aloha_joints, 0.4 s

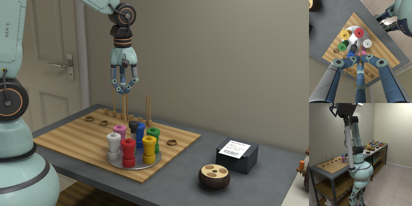R joints 28 1 118 4 56 -133, 332 -170 286, 1 1 -100, -23 97 1, 2, tips 0 -10 146, 9 5 146, -7 4 147. Torso joints 317. Base. Camera -617 -914 683, 79 51 -35, 55 -84 1
[0.493, 0.016, 2.067, 0.063, 0.984, -2.326, 0.02, 0.000, -0.010, 0.146, 0.009, 0.005, 0.146, -0.007, 0.004, 0.147, 0.317, 0.000, 0.000, 0.000]

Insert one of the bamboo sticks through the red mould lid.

[0.604, 0.043, 2.136, 0.062, 0.895, -2.429, 0.00, 0.000, -0.005, 0.144, 0.003, 0.002, 0.143, -0.002, 0.001, 0.144, 0.317, 0.000, 0.000, 0.000]
